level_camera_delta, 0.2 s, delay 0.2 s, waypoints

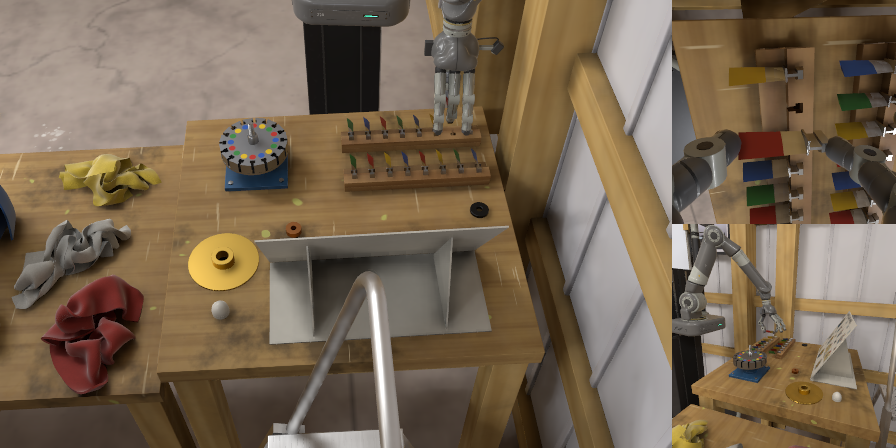R 228 1122 1263, -1 98 -18, -5 -19 -98, 68, tips 0 -47 176, 30 94 176, 0 44 178, -30 94 176. Base. Camera 1217, -2 77 63, 100 3 0

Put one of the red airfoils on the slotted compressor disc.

R419458463500566500485t500512498i500500500m500481497r500500500
